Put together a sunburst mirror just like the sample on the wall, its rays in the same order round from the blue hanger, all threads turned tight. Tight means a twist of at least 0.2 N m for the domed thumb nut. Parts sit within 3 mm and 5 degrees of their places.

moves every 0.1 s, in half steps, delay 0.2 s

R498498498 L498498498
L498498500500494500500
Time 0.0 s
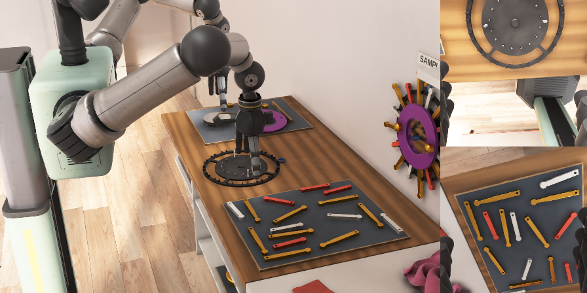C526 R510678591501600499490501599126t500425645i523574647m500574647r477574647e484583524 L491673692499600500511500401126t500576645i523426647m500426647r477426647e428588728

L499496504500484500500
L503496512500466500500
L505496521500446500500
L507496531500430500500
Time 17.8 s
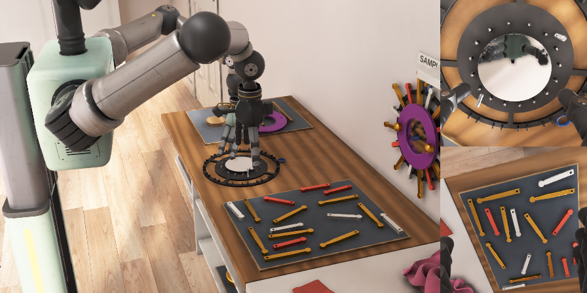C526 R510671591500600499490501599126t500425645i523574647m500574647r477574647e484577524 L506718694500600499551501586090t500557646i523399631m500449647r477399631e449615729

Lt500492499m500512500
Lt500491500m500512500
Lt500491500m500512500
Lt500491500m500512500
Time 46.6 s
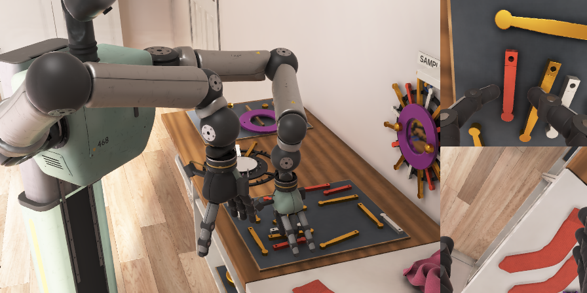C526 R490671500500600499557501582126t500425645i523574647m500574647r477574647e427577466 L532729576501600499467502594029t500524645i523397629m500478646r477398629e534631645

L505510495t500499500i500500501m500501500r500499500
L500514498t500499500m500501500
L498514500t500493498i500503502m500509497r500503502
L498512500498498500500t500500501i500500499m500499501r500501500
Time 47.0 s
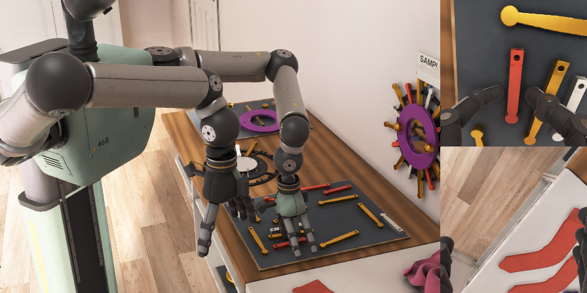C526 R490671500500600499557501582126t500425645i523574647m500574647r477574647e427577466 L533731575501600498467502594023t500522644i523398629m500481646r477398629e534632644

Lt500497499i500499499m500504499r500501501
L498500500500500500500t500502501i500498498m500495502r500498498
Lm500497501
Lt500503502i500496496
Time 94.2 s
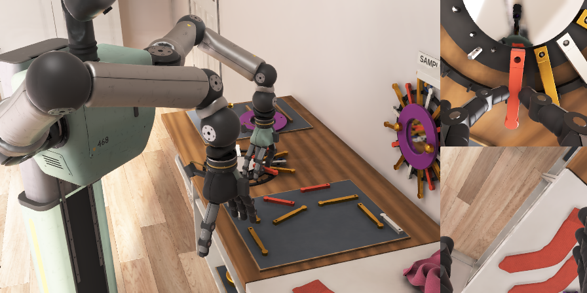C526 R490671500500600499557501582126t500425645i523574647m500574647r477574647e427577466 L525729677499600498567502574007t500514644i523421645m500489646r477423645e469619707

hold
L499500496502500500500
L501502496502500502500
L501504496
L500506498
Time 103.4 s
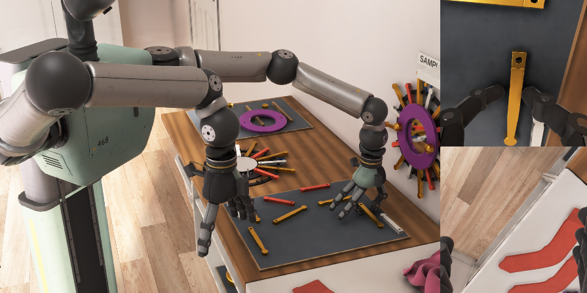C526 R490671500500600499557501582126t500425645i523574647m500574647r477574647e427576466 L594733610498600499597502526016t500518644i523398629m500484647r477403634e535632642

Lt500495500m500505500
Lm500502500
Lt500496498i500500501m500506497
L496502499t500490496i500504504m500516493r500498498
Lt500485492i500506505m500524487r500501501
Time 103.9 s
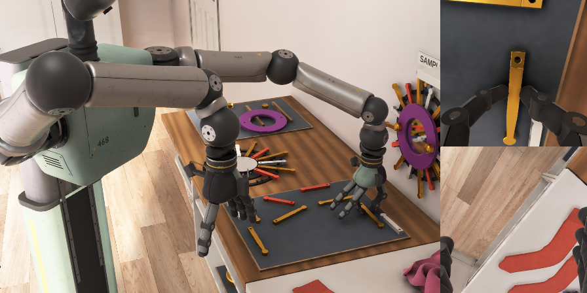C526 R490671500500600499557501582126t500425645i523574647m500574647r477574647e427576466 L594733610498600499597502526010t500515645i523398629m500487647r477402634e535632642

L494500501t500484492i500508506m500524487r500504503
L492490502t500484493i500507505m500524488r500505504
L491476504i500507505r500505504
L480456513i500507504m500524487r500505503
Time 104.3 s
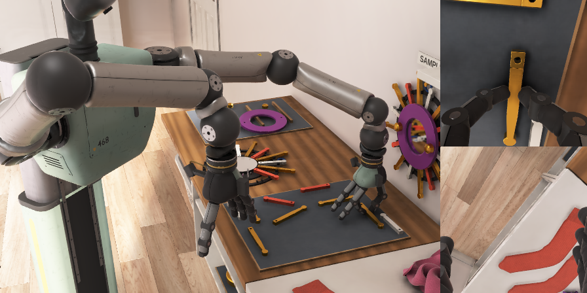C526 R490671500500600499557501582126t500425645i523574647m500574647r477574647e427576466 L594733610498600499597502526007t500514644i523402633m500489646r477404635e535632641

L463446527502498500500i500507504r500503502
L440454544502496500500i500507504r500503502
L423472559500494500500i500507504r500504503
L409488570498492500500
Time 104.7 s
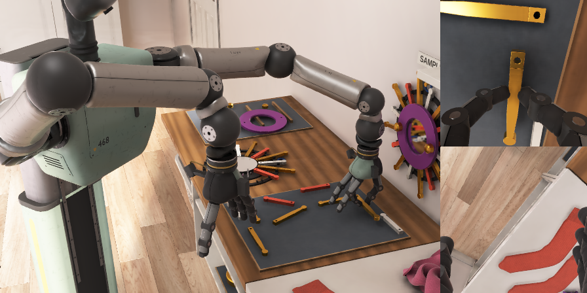C526 R490671500500600499557501582126t500425645i523574647m500574647r477574647e427576466 L590726613498600500596502526007t500514644i523412639m500489646r477411640e533628650

L397494579500492500500i500506503r500501500
L393498580500494502500i500505503r500498499
L391498580500494502500
L392500582500494502500
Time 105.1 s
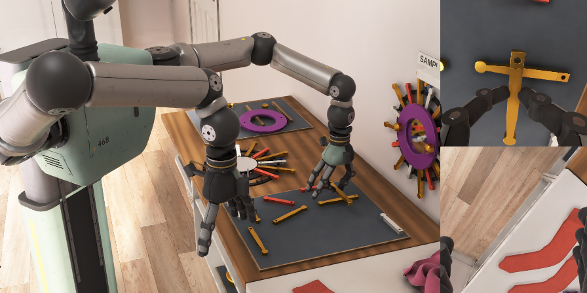C526 R490671500500600499557501582126t500425645i523574647m500574647r477574647e427576466 L572722628499600500595501531007t500514644i523418643m500489646r477414642e521626673

L392498582498494500500e399498579
L392498584498492500500e389506573
L394500582500492502500e390496564
L395500578500494502500e392470549
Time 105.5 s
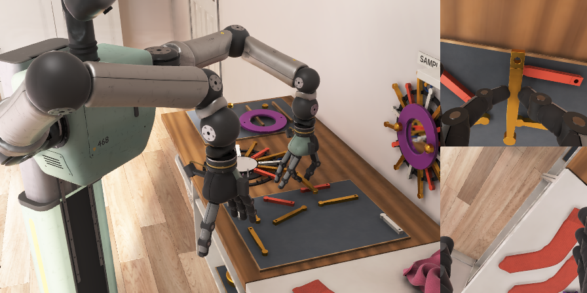C526 R490671500500600499557501582126t500425645i523574647m500574647r477574647e427577466 L552722644499600500594501535007t500514644i523422645m500489646r477413641e500625693

L400500574500494502500e398462538
L418500564500494500500
L437504549500496500500
L456518533
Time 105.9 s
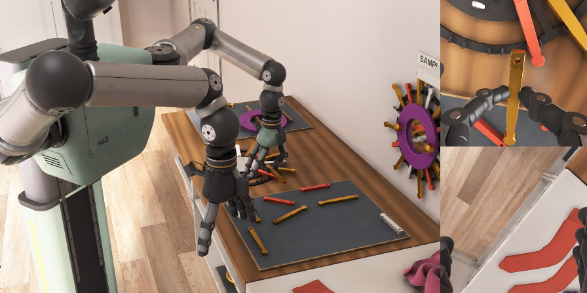C526 R490671500500600499557501582126t500425645i523574647m500574647r477574647e427577466 L529722661498600500592502540007t500514644i523422645m500489646r477413641e476621705

L475532518500498500500
L490530509
L497522503
L498510498
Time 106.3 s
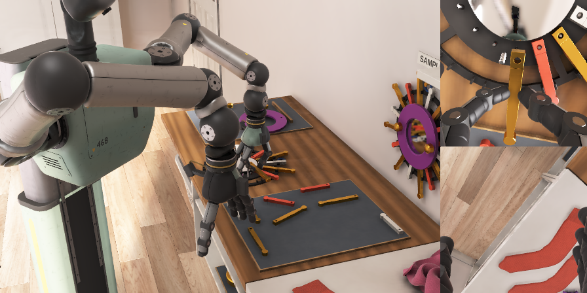C526 R490671500500600499557501582126t500425645i523574647m500574647r477574647e427577466 L517726671498600499591502542007t500514644i523422645m500489646r477413641e466618707

L496502499
hold
hold
L500500498498500498500
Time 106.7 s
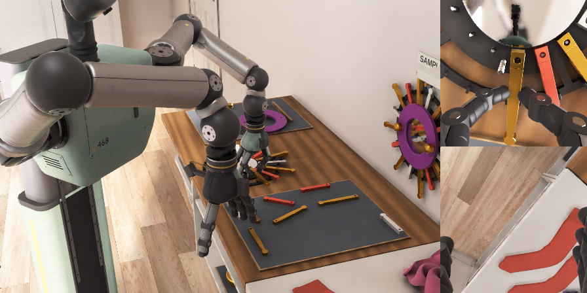C526 R490671500500600499557501582126t500425645i523574647m500574647r477574647e427577466 L517729671498600500590502543007t500514644i523422645m500489646r477413641e467618707

L501502496
L501504496498498498500
L500504498
L498506500
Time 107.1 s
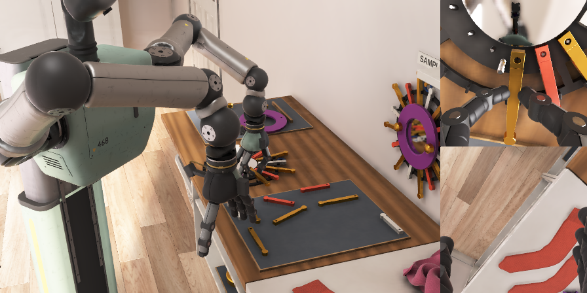C526 R490671500500600499557501582126t500425645i523574647m500574647r477574647e427577466 L517730671499600499590502543007t500514644i523422645m500489646r477413641e467618707

L498508500
L498508500
L498506498
L498504498
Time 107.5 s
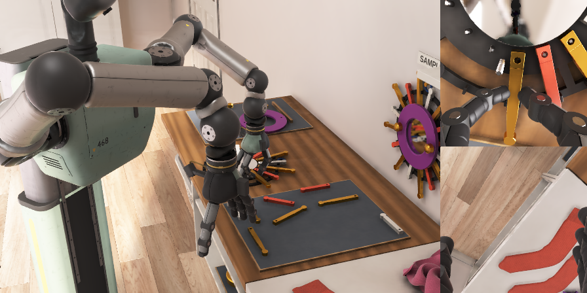C526 R490671500500600499557501582126t500425645i523574647m500574647r477574647e427577466 L517732671499600498590502544007t500514644i523422645m500489646r477413641e467619707

hold
hold
hold
L496500501t500492497m500513494r500499500
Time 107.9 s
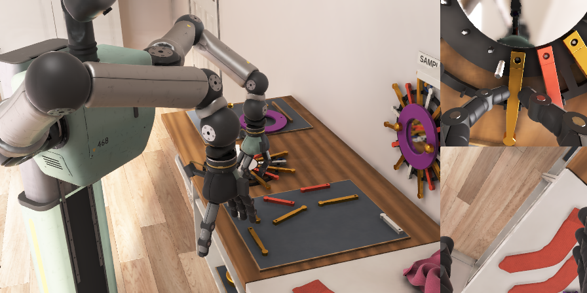C526 R490671500500600499557501582126t500425645i523574647m500574647r477574647e427577466 L517733671499600498590502544007t500514644i523422645m500489646r477413641e468619707

Lt500499500m500501500
Lt500501500m500499500
L498498498
L498496498t500501500m500500499e500510500
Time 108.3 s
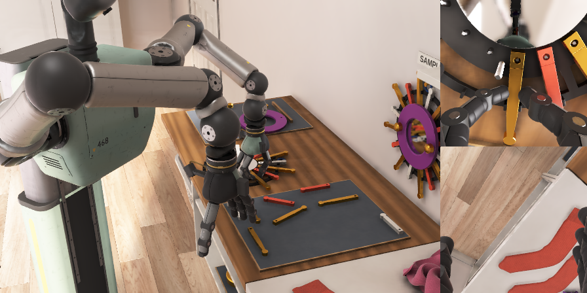C526 R490671500500600499557501582126t500425645i523574647m500574647r477574647e427577466 L517733671499600498590502544009t500514645i523422645m500488647r477413641e468619707

L498494498m500499500e498508500
L498486500t500505500i500498499m500495500
L498476500502500502500t500510500i500487493m500490500r500493495
L506458492502492502500i500486492r500489492
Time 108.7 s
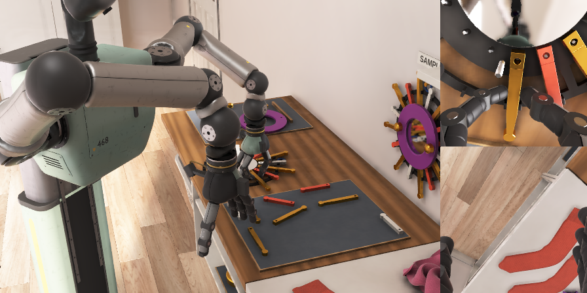C526 R490671500500600499557501582126t500425645i523574647m500574647r477574647e427577466 L517733671499600498590502544012t500516645i523422645m500486646r477412641e467620707

L516448482502480502500t500505500i500486492m500494500r500489492
L534458470500460500500i500489492m500498500r500491493
L551476455500442500500i500490492
L570490439500426502500i500492493r500497497e587526478
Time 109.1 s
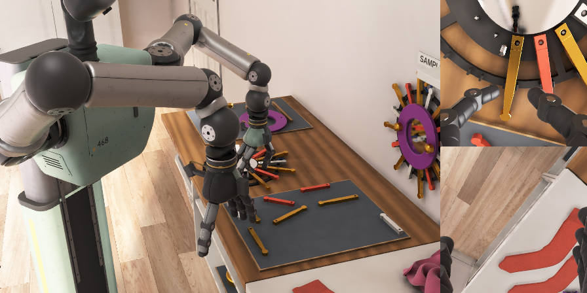C526 R490671500500600499557501582126t500425645i523574647m500574647r477574647e427577466 L520724668499600499585502553029t500524645i523407637m500477646r477402633e468619707

L583496425500416502500i500494495r500498498
L592498419500412500500
L592498419498412500500r500497497
L596496416498410500500
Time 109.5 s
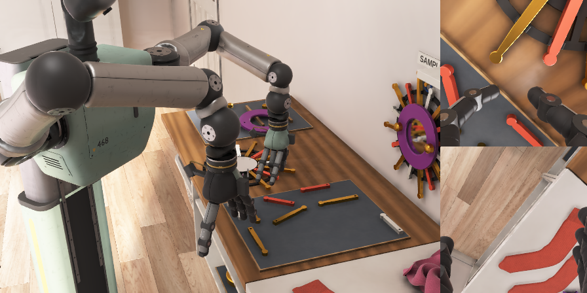C526 R490671500500600499557501582126t500425645i523574647m500574647r477574647e427577466 L537722654499600499543502590029t500524645i523398630m500477646r477400631e484623702

L592496419500412500500
L595496414500410498500
L592496419500412498500e589506414
L594496417500412500500e580504404
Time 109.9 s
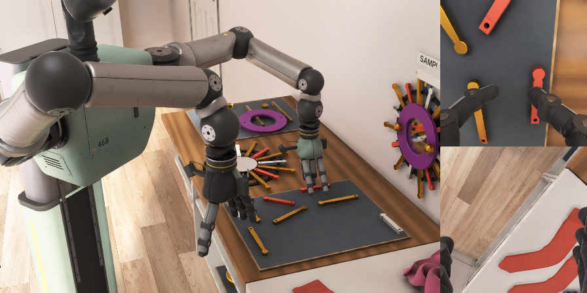C526 R490671500500600499557501582126t500425645i523574647m500574647r477574647e427577466 L558722636500600498478502597029t500524645i523397629m500477646r477400631e507626688

L594496419500412500500e576506394
L594498419500412498500
L594498417500412498500e560508377
L590500418500412498500e553500365
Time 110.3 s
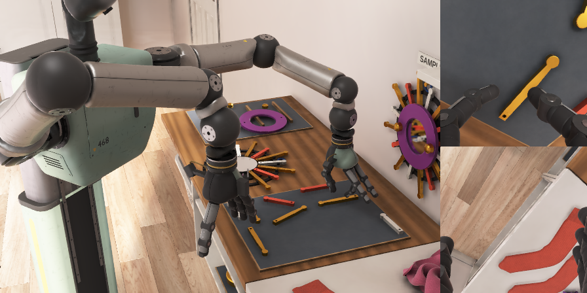C526 R490671500500600499557501582126t500425645i523574647m500574647r477574647e427577466 L579722619501600499422501563029t500524645i523397629m500477646r477400631e524627668

L583502425500416498500e545494356
L572510436500424498500e530504356
L559520452500436498500e517522359
L541526466500450498500e501536370
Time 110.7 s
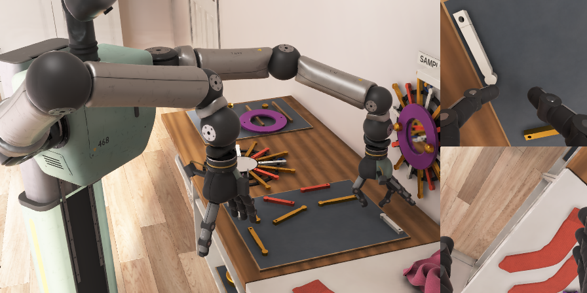C526 R490671500500600499557501582126t500425645i523574647m500574647r477574647e427576466 L596723604501600500401501511029t500524645i523397629m500477646r477400631e536627640

L528522477502466498500e492544383
L514512489502482498500e491536416
L503500495e493518459
L498494500500498498500e497504488
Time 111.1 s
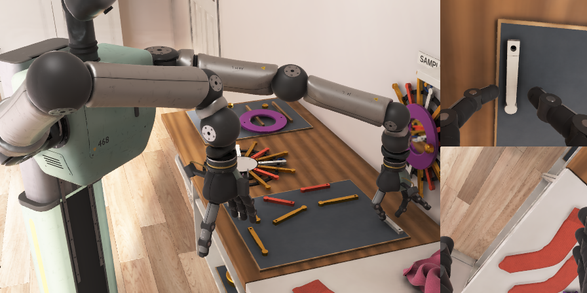C526 R490671500500600499557501582126t500425645i523574647m500574647r477574647e427576466 L607728595502600501404502471029t500524645i523397629m500477646r477400631e536633613

Le499504494
hold
hold
hold
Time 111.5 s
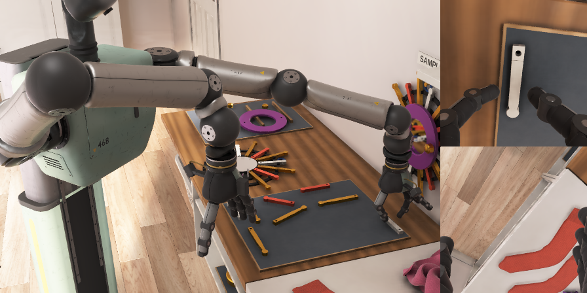C526 R490671500500600499557501582126t500425645i523574647m500574647r477574647e427577466 L608728594502600501405502470029t500524645i523397629m500477646r477400631e536635608

L490502500t500498500m500502500r500497498
L489508498
L489514498t500493498i500502502m500511497r500500499
L491516498t500498500i500501500m500502500r500499499
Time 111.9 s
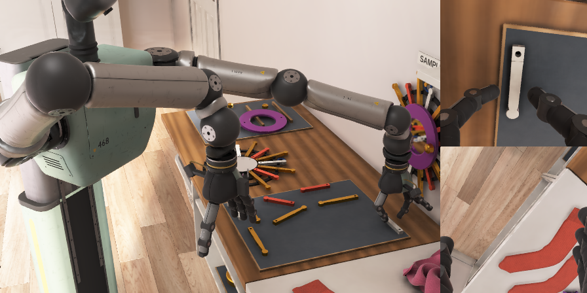C526 R490671500500600499557501582126t500425645i523574647m500574647r477574647e427576466 L608729594502600501405502470028t500524645i523397629m500478646r477399631e536635609

L494514499t500495499i500501501m500507498r500500501
L494510501t500501501i500499499m500497502r500498499
L494504501i500497497m500497501
Li500498498
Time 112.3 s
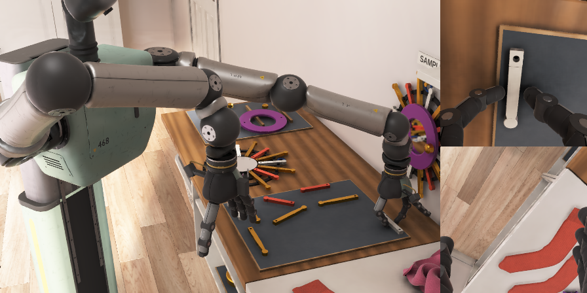C526 R490671500500600499557501582126t500425645i523574647m500574647r477574647e427577466 L608733594502600501405502470018t500520644i523400632m500484645r477398629e535638607

Lt500502501i500498498
Li500497497
Lt500501501i500498498m500501500
L492500502500500500500t500497501m500505500
hold
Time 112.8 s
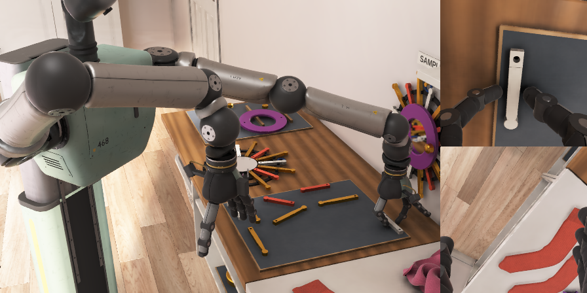C526 R490671500500600499557501582126t500425645i523574647m500574647r477574647e427577466 L608733594502600501405502470021t500519644i523400631m500480646r477397629e535639606

Lt500497501m500505500
L495500503t500496500i500497497m500505500
Lt500495500m500505500
Lt500495500m500505500
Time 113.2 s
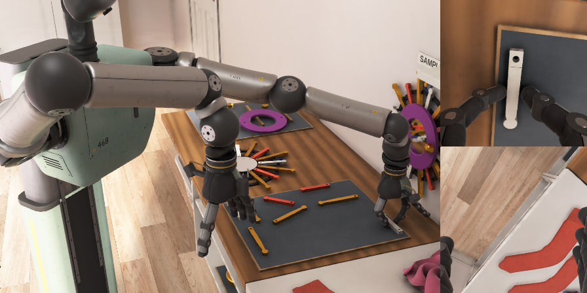C526 R490671500500600499557501582126t500425645i523574647m500574647r477574647e427577466 L607733594502600501405502470014t500517645i523401632m500485646r477397629e535639606

Lt500499500m500501500
Lt500495498i500498498m500508497r500501501
Lt500490496i500501501m500515493r500504504
Lt500487494i500504503m500519490r500507506
Li500506504m500518491r500507506
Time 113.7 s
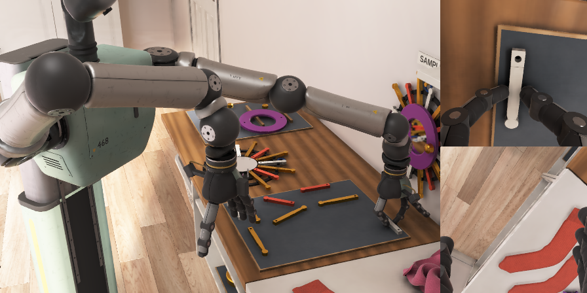C526 R490671500500600499557501582126t500425645i523574647m500574647r477574647e427577466 L607733594502600501405502470009t500515645i523402633m500488647r477398629e535639606

L495498503t500487495i500506505m500518492r500506505
L493490504i500507504r500507505
L489478507500504500500i500507504r500506504e510474533
L478460513500518500500i500507504r500505503e514452577
